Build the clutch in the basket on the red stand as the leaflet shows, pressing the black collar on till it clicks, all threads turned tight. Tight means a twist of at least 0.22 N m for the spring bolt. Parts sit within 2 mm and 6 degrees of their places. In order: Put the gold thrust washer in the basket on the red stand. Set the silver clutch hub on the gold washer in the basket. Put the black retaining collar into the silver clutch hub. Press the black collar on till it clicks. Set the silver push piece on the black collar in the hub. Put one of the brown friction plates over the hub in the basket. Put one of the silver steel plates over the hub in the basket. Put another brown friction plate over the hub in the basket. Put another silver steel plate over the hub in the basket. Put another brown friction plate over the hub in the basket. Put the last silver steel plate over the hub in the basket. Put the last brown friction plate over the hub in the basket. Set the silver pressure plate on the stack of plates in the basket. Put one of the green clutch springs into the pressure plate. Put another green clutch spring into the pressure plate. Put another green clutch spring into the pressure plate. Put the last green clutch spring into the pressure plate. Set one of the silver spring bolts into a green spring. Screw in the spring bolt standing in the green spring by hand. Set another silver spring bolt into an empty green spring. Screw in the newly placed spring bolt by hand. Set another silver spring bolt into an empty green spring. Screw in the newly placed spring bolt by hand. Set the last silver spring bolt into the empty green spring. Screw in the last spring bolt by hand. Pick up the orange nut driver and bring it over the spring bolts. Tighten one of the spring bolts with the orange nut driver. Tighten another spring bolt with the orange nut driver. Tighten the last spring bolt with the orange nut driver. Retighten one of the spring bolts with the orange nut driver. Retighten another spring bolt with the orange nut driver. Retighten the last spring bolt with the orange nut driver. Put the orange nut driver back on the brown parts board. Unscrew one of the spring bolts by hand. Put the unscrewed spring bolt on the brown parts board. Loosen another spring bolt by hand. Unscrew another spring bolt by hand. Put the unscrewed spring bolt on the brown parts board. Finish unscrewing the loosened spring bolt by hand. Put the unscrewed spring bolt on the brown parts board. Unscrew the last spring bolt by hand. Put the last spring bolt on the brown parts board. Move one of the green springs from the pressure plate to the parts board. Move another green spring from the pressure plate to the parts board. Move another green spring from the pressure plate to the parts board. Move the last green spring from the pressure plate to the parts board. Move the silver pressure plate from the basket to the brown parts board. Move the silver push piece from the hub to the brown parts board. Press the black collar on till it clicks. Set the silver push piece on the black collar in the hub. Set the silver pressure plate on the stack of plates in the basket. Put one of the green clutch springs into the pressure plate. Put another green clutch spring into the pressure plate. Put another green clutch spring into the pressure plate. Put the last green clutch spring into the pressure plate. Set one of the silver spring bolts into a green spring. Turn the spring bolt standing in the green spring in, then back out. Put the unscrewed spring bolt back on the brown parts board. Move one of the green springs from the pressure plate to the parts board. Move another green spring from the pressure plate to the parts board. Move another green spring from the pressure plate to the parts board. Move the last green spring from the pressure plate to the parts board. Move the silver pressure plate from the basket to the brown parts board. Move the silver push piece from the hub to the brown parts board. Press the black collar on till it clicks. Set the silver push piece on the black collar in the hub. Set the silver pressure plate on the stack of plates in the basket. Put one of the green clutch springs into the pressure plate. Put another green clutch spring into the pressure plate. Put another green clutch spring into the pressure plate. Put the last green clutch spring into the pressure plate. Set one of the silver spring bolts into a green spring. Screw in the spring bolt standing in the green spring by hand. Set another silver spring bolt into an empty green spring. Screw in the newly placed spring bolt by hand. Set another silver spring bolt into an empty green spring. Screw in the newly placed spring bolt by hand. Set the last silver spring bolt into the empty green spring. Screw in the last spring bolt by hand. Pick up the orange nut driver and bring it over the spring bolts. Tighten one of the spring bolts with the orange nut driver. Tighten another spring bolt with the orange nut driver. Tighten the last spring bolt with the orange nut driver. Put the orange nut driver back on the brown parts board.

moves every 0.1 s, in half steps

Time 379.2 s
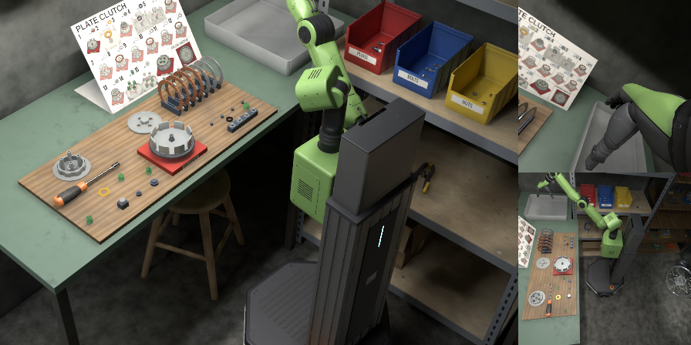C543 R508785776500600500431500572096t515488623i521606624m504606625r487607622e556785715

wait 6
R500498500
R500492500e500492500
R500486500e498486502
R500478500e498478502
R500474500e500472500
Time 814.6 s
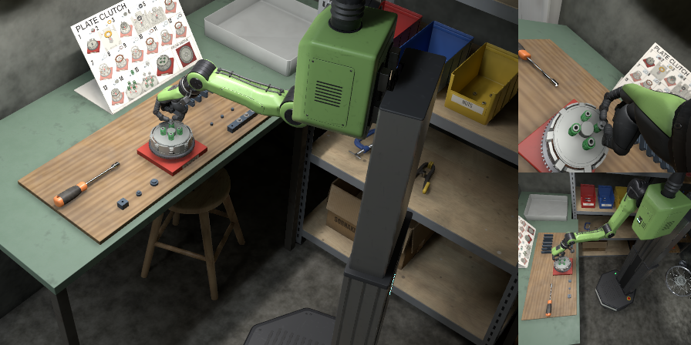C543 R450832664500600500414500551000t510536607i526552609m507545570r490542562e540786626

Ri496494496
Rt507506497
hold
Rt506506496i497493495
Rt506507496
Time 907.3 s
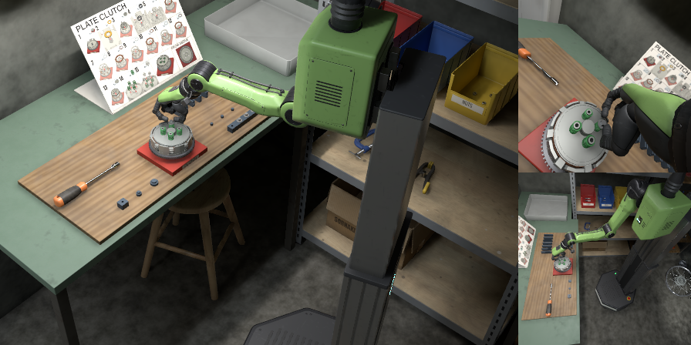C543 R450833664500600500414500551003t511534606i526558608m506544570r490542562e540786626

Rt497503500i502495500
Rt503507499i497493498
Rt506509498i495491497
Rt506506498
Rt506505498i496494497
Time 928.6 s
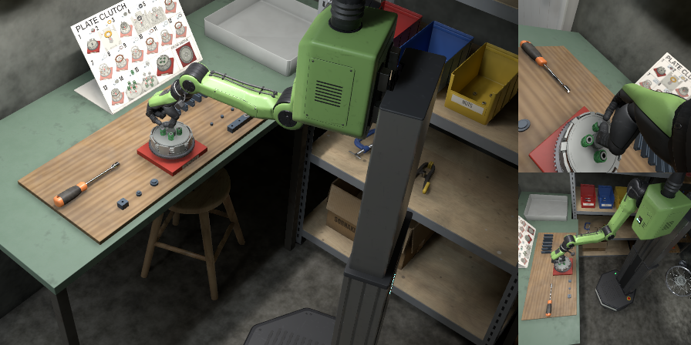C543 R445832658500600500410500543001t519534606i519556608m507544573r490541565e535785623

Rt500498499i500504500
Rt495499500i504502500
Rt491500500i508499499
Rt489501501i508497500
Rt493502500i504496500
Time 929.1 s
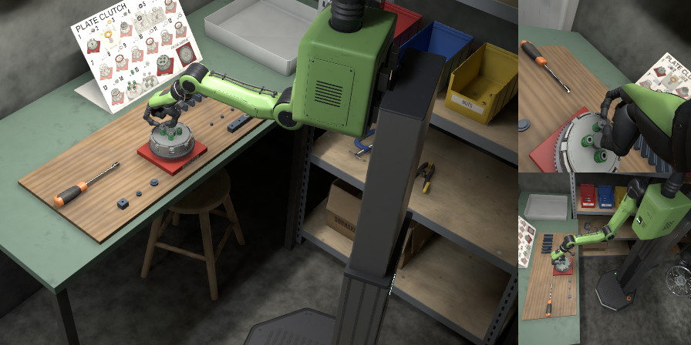C543 R445832658500600500410500543002t510534606i526557608m507544573r490541565e535785623

Rt500505499i500494499
Rt505508498i496492497
Rt506509497i495491496
Rt506505499i496493497
Rt506505498
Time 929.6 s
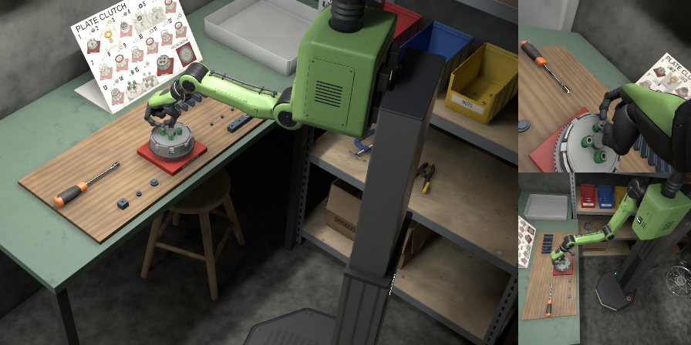C543 R444832658500600500410500543000t511537607i526553609m507544573r490541565e535785623

Rt507505497
Ri496494495
Rt507506496i495494495
hold
Rt506507496
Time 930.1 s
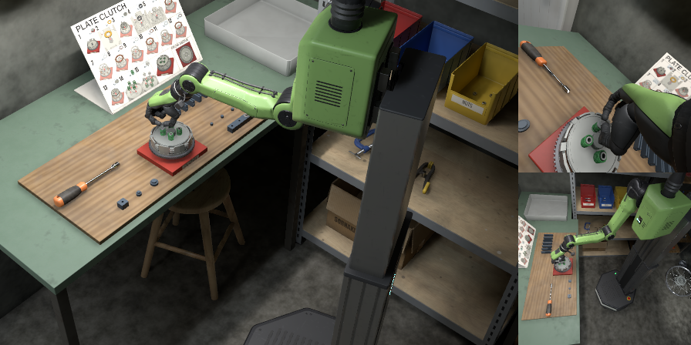C543 R445832658500600500410500543000t516535607i521555609m507544573r490541565e535785623

hold
Ri499493496
Rt503499499i498502499
Rt503498499i498505499
Rt501497499
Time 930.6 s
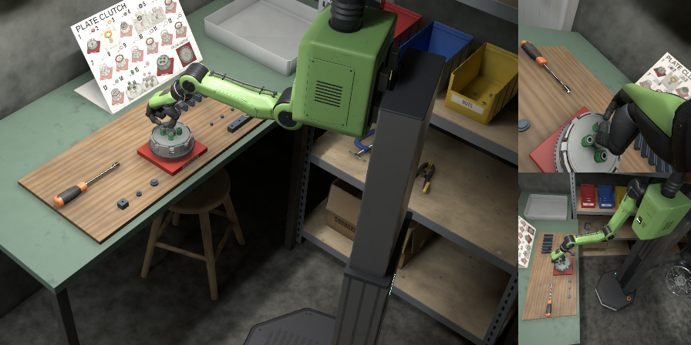C543 R445832658500600500410500543002t520534606i518558608m507544573r490541565e535785623

Rt497498500i502503500
Rt492500500i506500500
Rt490502500i509497500
Rt491502500i506496500
Rt497503500i502495500
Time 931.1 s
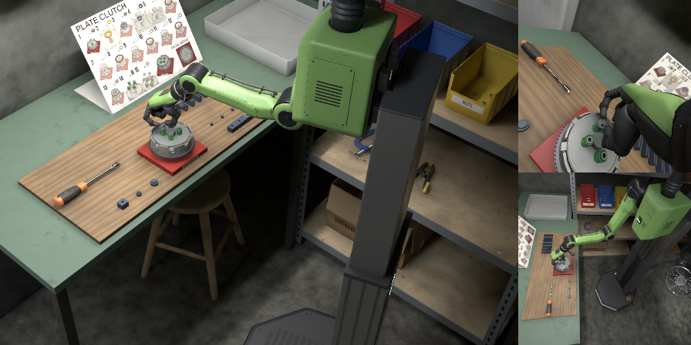C543 R445832658500600500410500543001t509534606i527556608m507544573r490541565e535785623

Rt503506499i497493498
Rt506509498i495491497
Rt506506499
hold
Rt506505497
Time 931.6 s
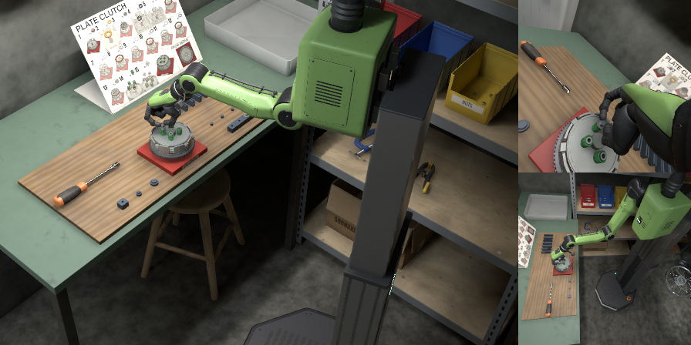C543 R444832658500600500410500543000t511537607i525553609m507544573r490541565e535785623

Rt507505497i496494495
Rt507506496
Rt508506496i496493495
Ri497493495
Rt505507496
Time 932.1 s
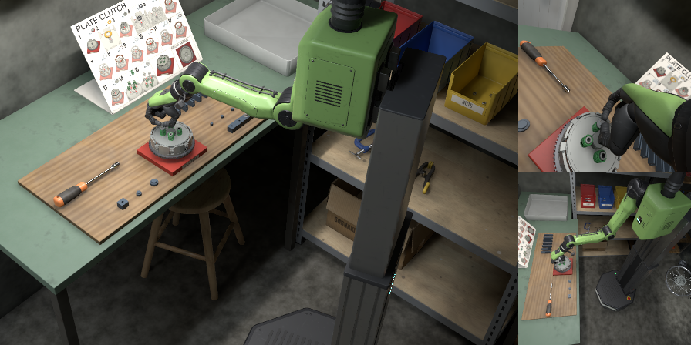C543 R445832658500600500410500543000t517535607i521555609m507544573r490541565e535785623

Rt504508496
Rt503499499i498501499
Rt503498499i498504499
Rt502497499i498505499
Rt498498500i500504500
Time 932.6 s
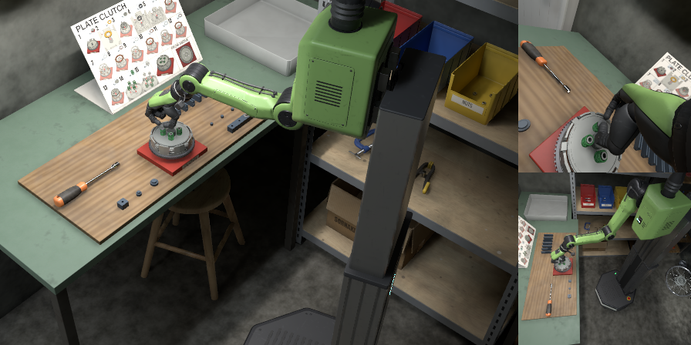C543 R445832658500600500410500543003t520533606i519559608m507544573r490541565e535785623

Rt494499500i505501500
Rt490501500i508498500
Rt490502500i508496500
Rt494503500i503495500
Rt501505500i499493499
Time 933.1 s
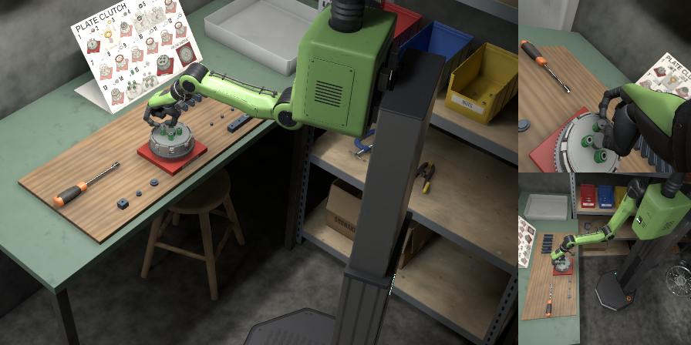C543 R445832658500600500410500543000t508535606i527555608m507544573r490541565e535785623

Rt505508498i495491497
Rt506508498i495492497
Rt506505498
Ri496494496
Rt507505497i496494495
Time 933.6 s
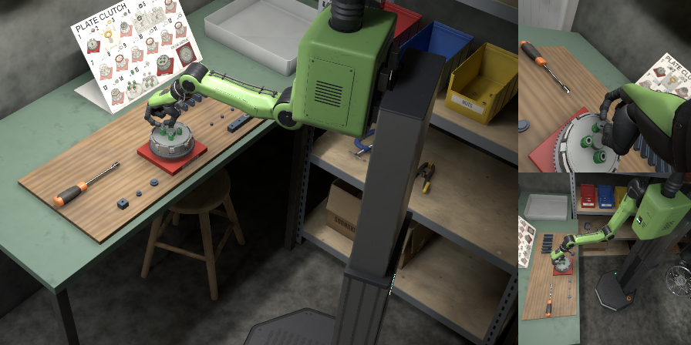C543 R444832658500600500410500543000t511537607i524553609m507544573r490541565e535785623

Rt507505497
Rt508506496
Ri498494496
Rt507506496
hold
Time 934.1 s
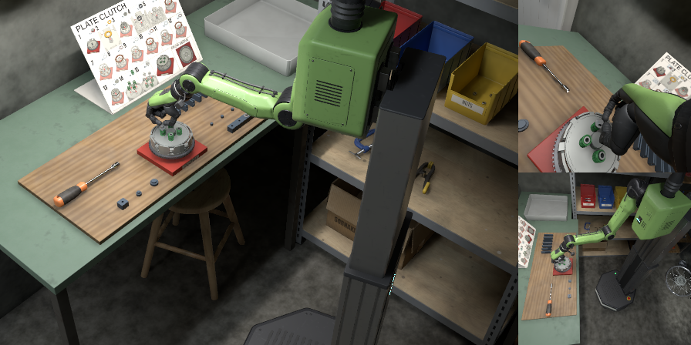C543 R445832658500600500410500543000t515537606i520553608m507544573r490541565e535785623

hold
Rt505497500i498504500
Rt505496500i498506500
Rt503496500
Rt497498500i503503500
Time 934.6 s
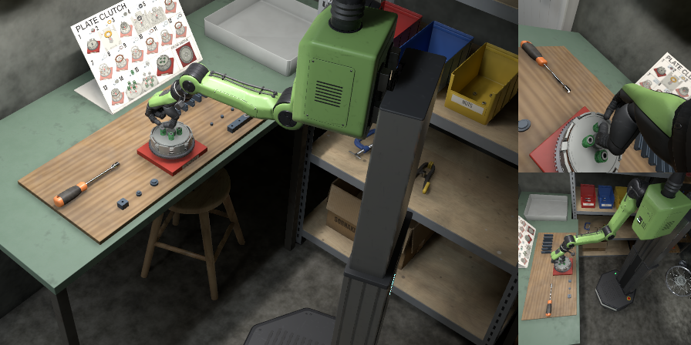C543 R445832657500600500410500543003t519533606i518559608m507544573r490541565e535785623

Rt492500500i507500500
Rt490501500i509497500
Rt493502500i506496500
R500500500t498504500i500494499
Rt504507499i496492498
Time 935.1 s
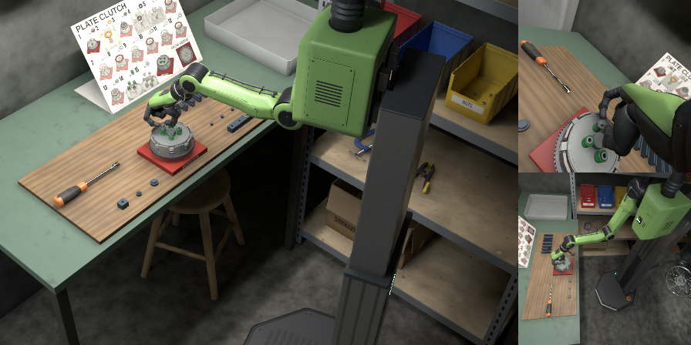C543 R445832658500600500410500543000t509536606i526554608m507544573r490541565e535785623

Rt506509498i494491497
Rt506506498
Ri496494496
Rt507506497
hold
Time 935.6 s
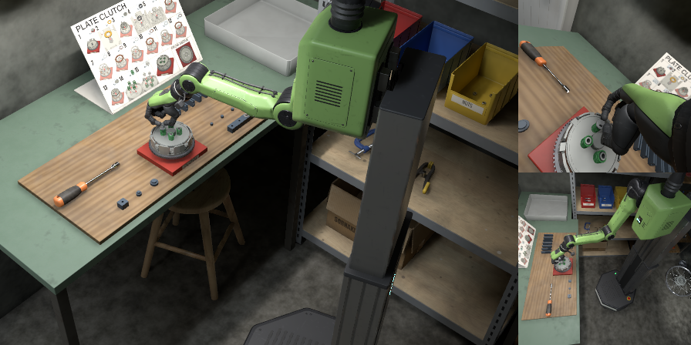C543 R444832658500600500410500543000t513537607i522554609m507544573r490541565e535785623

Rt506506496
Rt507506496i498493495
hold
Rt507506496
hold
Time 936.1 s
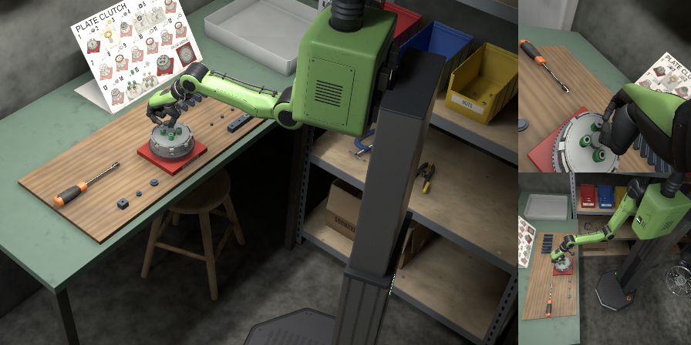C543 R445832658500600500410500543000t516537606i520553608m507544573r490541565e535785623

Rt504498500i499502500
Rt505496499i499506500
Rt504496500
Rt499498500i501504500
Rt493499500i505501500
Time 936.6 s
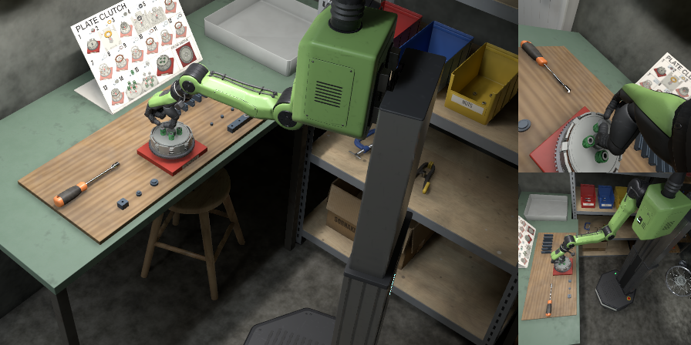C543 R445832657500600500410500543004t518533606i519559608m507544573r490541565e535785623

Rt490501500i508498500
Rt490502500i507497500
Rt496503500i503495500
Rt502506499i498493498
Rt506509498i495491497
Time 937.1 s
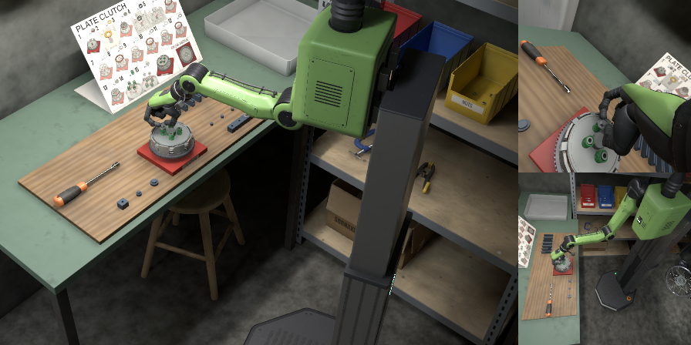C543 R445832658500600500410500543000t510537606i526553608m507544573r490541565e535785623

Rt507506498
Rt506505498
hold
Rt506505497i496493496
Rt507505497
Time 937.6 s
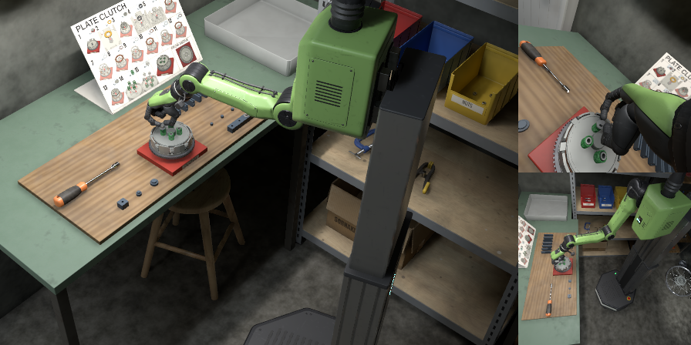C543 R444832658500600500410500543000t512537606i523554609m507544573r490541565e535785623

Ri496493495
Rt507506496
hold
Rt506506497i500494497
Rt504498500i499502500
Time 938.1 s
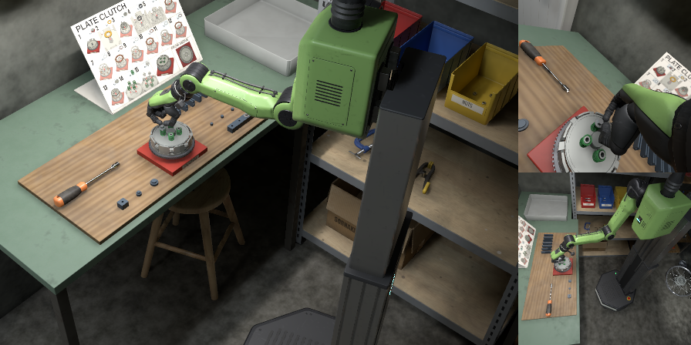C543 R445832658500600500410500543000t516537606i519553608m507544573r490541565e535785623

Rt504497500i499505501
Rt504496500i499507501
Rt501497500i500505500
Rt496499500i504502500
Rt491501500i508498500
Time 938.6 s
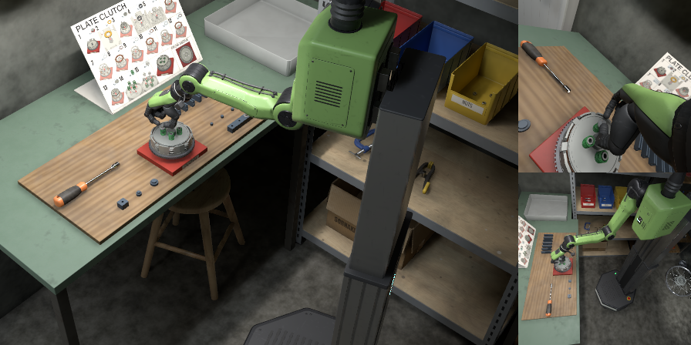C543 R444832658500600500410500543004t517533606i521560609m507544573r490541565e535785623

Rt489502500i508496500
Rt493503500i504495499
Rt500505499i500494498
Rt505508498i496492497
Rt506508498i495491497
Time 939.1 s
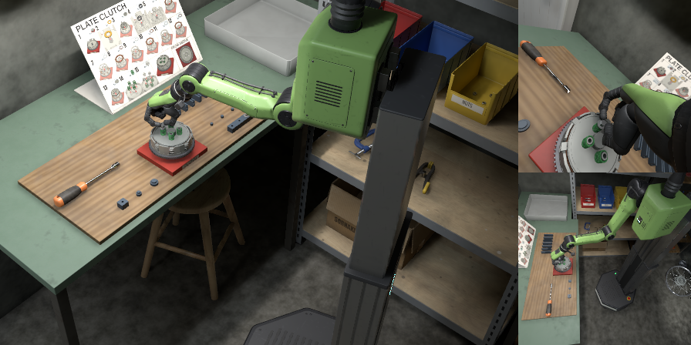C543 R444832658500600500410500543000t510538606i526553608m507544573r490541565e535785623

Rt506505498i496494497
Rt506505498
Rt507505497
Ri496494496
Rt507505496
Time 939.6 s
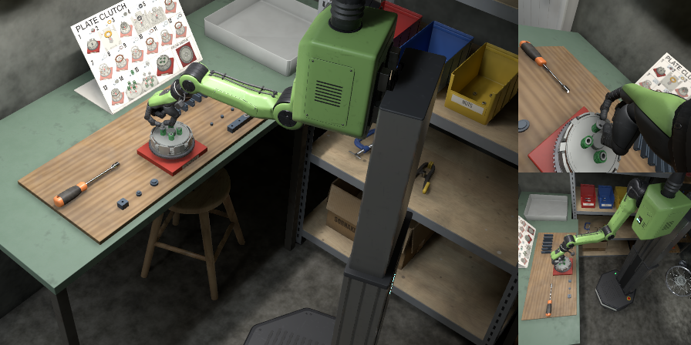C543 R444832658500600500410500543000t512537606i524554609m507544573r490541565e535785623

Rt508506496i496494495
hold
Rt507506497
Ri500494497
Rt504497500i499503500
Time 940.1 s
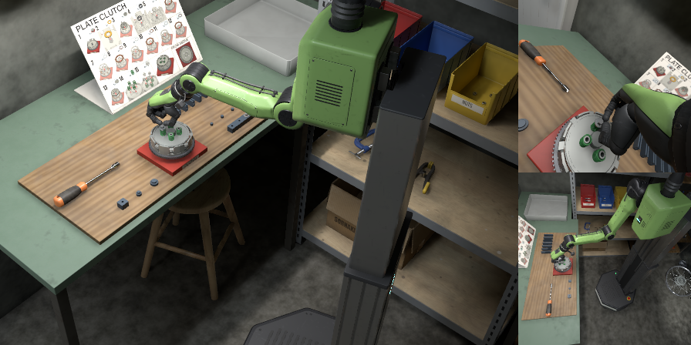C543 R445832658500600500410500543000t516537606i520553608m507544573r490541565e535785623

Rt504496500i498506500
hold
Rt498498500i502504500
Rt492500500i506500500
R500500502t489501500i509497500
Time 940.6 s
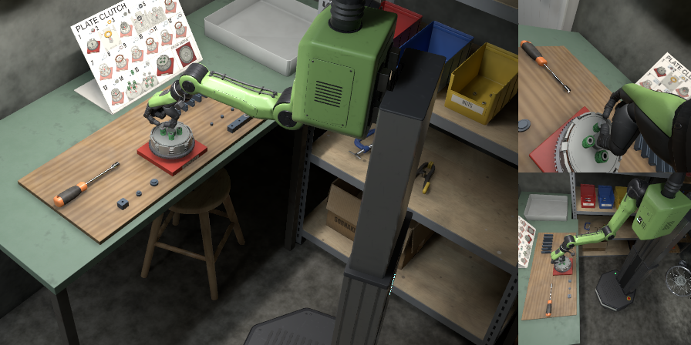C543 R445832658500600500410500543003t514533606i523559608m507544573r490541565e535785623

Rt491502500i506496500
Rt497503500i502495500
Rt503507499i497493498
Rt507509498i495491497
Rt507506498
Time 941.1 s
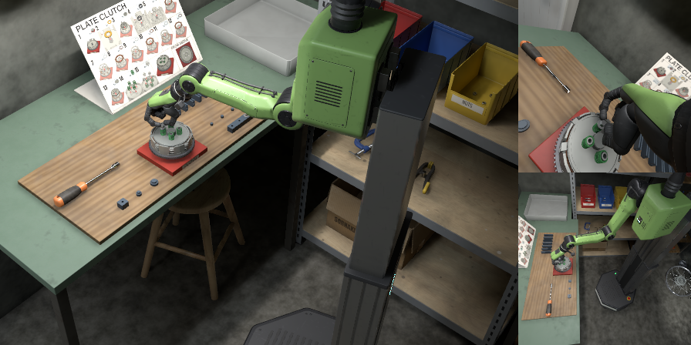C543 R444832658500600500410500543000t510538606i526553608m507544573r490541565e535785623

hold
Rt506505497i496494496
Rt507505497
Ri496494495
Rt507506496
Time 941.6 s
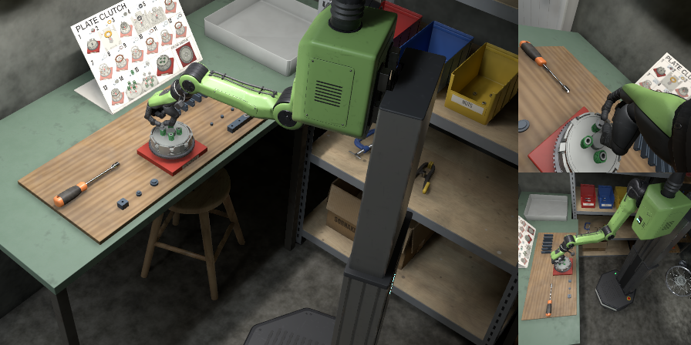C543 R444832658500600500410500543000t513537606i522554609m507544573r490541565e535785623

Rt507506496i497493495
Rt507506496i498493496
hold
Rt504498500i500502500
Rt504497500i499505501
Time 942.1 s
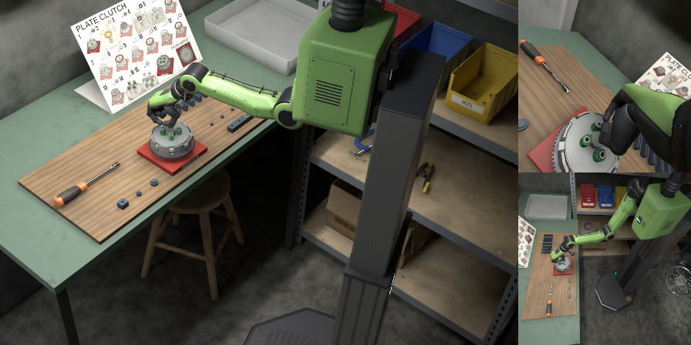C543 R445832658500600500410500543000t516536606i519554608m507544573r490541565e535785623

Rt504496500i499507501
Rt500497500i500505500
Rt495499500i505502500
Rt490501500i508498500
Rt490502500i508496500
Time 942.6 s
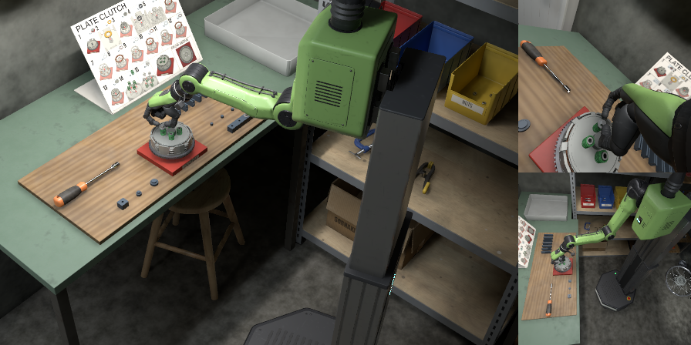C543 R445832658500600500410500543003t512533606i525558609m507544573r490541565e535785623

Rt495503500i504495499
Rt501506499i499493498
Rt505509498i495491497
Rt506508498i495492497
Rt506505498i496494497
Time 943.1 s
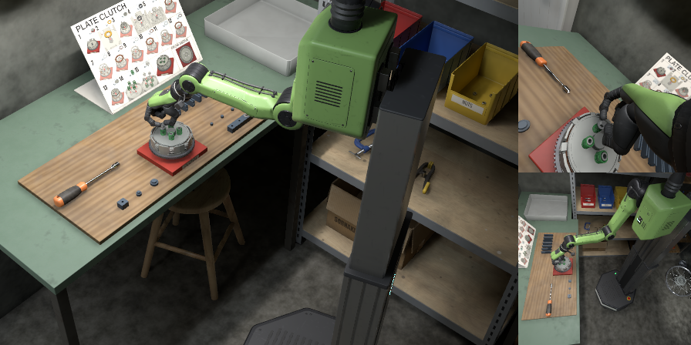C543 R444832658500600500410500543000t510537607i525553609m507544573r490541565e535785623

Rt507505497
Ri496494496
Rt506506496
Rt506507496
Rt506507496i498494496
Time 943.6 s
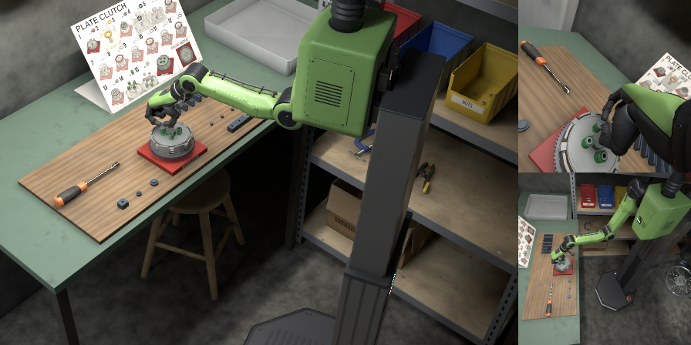C543 R444832658500600500410500543000t515535607i522554609m507544573r490541565e535785623

Rt506508496
hold
hold
Rt503499499i499502499
Rt503498499i499505499
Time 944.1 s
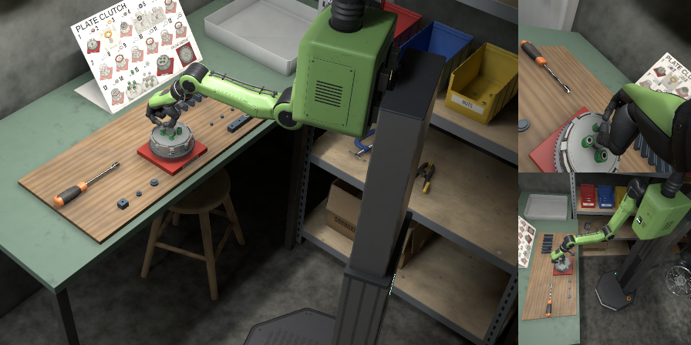C543 R445832658500600500410500543000t519535606i519555608m507544573r490541565e535785623

Rt501497499
Rt496498500i503503500
Rt491500500i506499500
Rt489502500i508497500
Rt492503500i505496500
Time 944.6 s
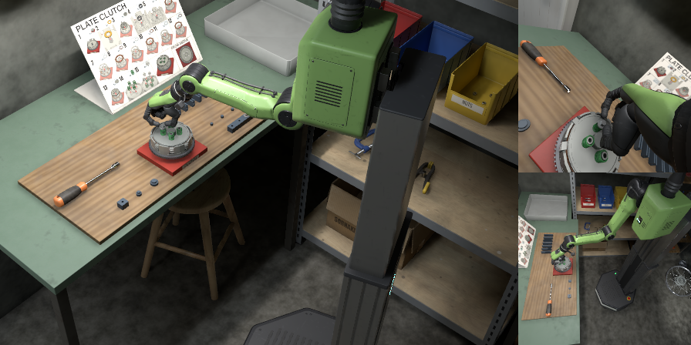C543 R445832658500600500410500543002t510534606i526557608m507544573r490541565e535785623

Rt498504499i501495499
Rt504507499i496492498
R500500500t507509498i495491497
Rt506505499
Rt506505498i496494496
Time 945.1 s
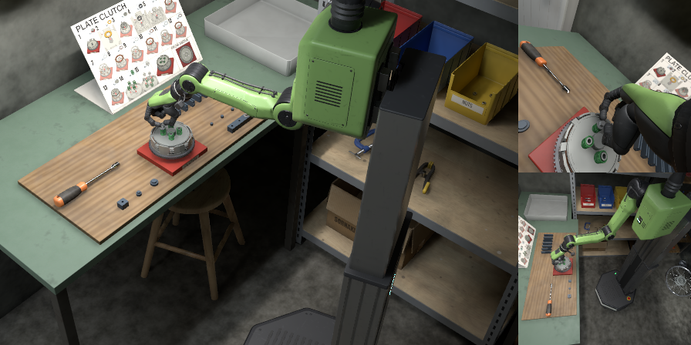C543 R444832658500600500410500543000t511538606i525553609m507544573r490541565e535785623

R502502500500500500500t507505497
hold
Rt507505497
Rt507506496i498494495
hold
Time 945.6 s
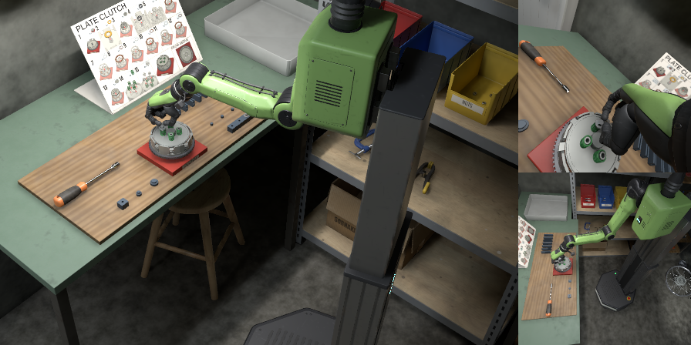C543 R445832658500600500410500543000t515537606i521554608m507544573r490541565e535785623

Rt506506497i498494496
Rt506506497
Rt504497500i498502500
Rt505496500i499506501
Rt504495500
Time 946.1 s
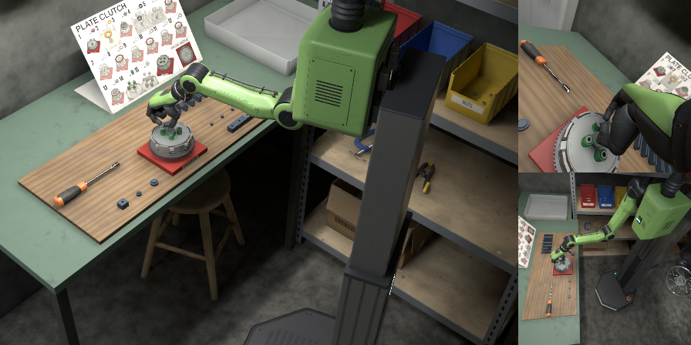C543 R445832658500600500410500543001t519534606i518557608m507544573r490541565e536785623

R498500498t499497500i501504500
Rt493499500i505501500
Rt490501500i509498499
Rt491502500i508497500
Rt496504500i503495499
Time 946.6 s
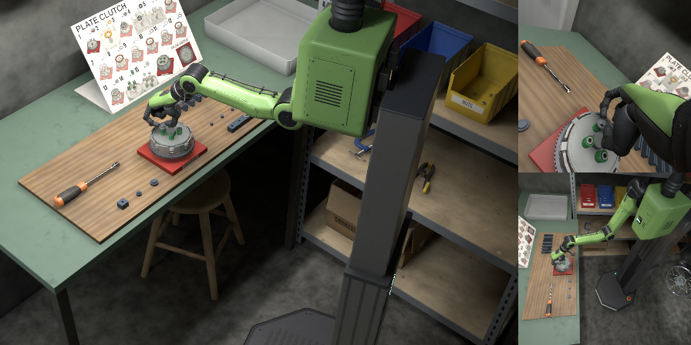C543 R445832658500600500410500543002t509534606i527557608m507544573r490541565e535785623

Rt502506499i498493498
Rt506509498i495491497
Rt506506498i495493497
Rt506505498
hold
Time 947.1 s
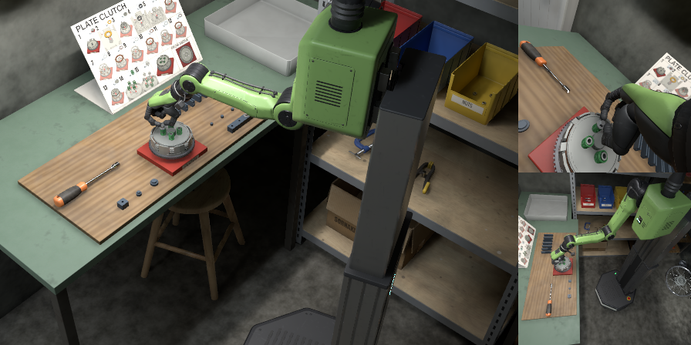C543 R444832658500600500410500543000t511537606i524554609m507544573r490541565e535785623

Rt506505497
Rt506506497
Rt507506497i497493496
Rt507506496
Rt507506496
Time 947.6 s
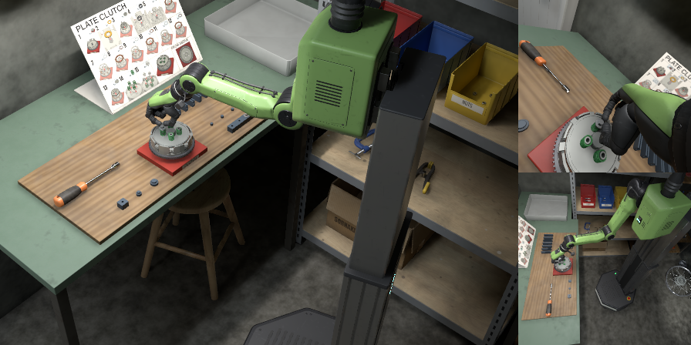C543 R445832658500600500410500543000t515537606i520554609m507544573r490541565e535785623

Rt506506496i499494496
Rt504498500i498501500
Rt505497500i499504500
Rt504496500i499507500
Rt501497500i500505500
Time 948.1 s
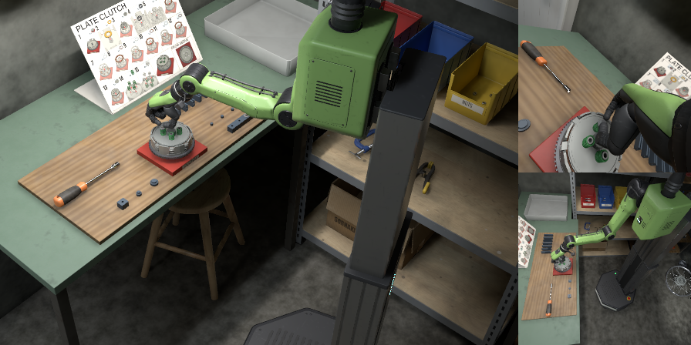C543 R445832657500600500410500543003t520533606i518558608m507544573r490541565e535785623

Rt495499500i504502500
Rt491501500i508498500
Rt489502500i508497500
Rt493503500i504496500
Rt500505499i500494499
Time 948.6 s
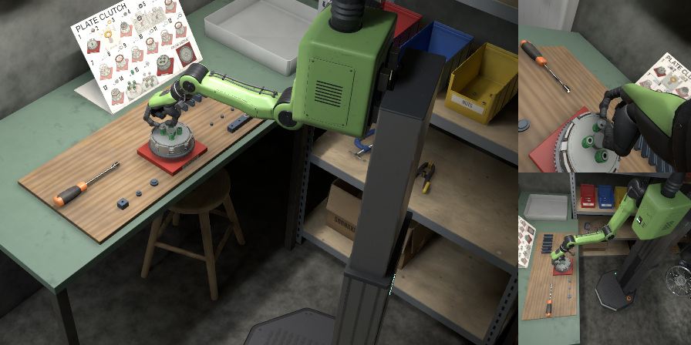C543 R445832658500600500410500543000t508535606i527556608m507544573r490541565e535785623

Rt505508498i496492497
Rt507509498i495491497
Rt506505499i496494497
Rt506505498
Rt506505497i496494495
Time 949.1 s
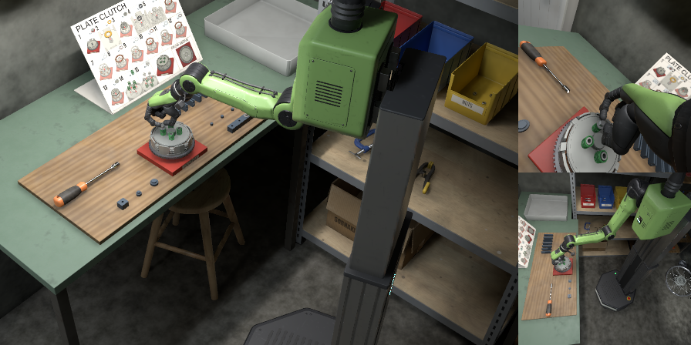C543 R444832658500600500410500543000t511537607i525553609m507544573r490541565e535785623

Rt507505496
Ri496494495
Rt507506497
Rt507506497
Ri499494497
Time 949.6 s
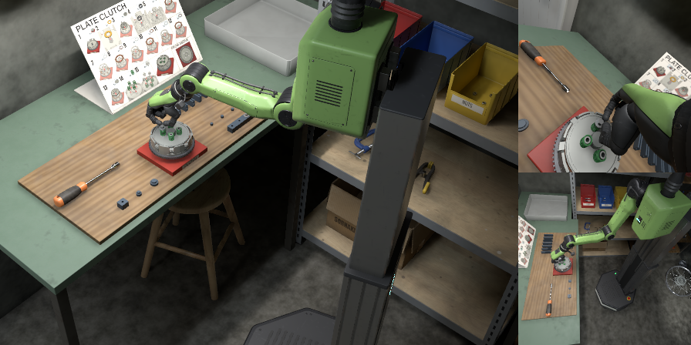C543 R445832658500600500410500543000t515537606i520554608m507544573r490541565e535785623

Rt506506497i500494497
Rt504497500i499503501
Rt505496500i499506501
Rt504496500i499507501
Rt498498500i502504500
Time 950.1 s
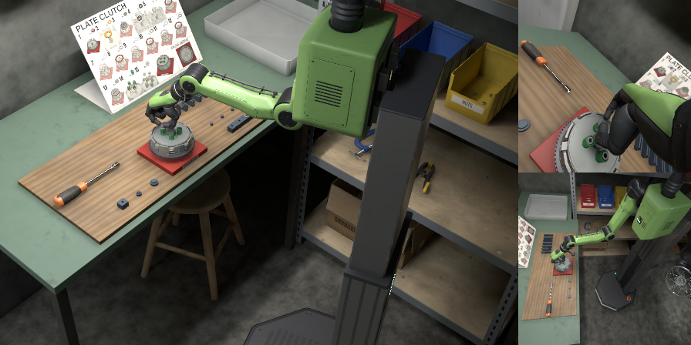C543 R445832657500600500410500543003t520533606i518559609m507544573r490541565e535785623

Rt492500500i506500500
Rt489501500i509497500
Rt492502500i507496500
Rt497503500i502495499
Rt503507499i497493498
